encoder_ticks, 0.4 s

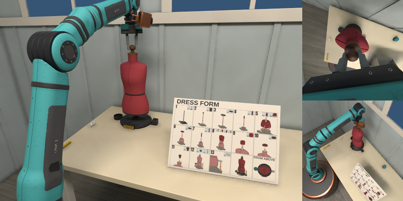R joints 28 15 61 0 104 146, 695 -336 453, 0 0 -100, 10 -99 0, 32. Base. Camera -418 -327 582, 92 -9 -37, -10 -99 -2
2367,2214,2747,2050,3229,3712,32,0,0,2048

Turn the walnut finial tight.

2369,2216,2745,2054,3233,3726,23,0,0,2048
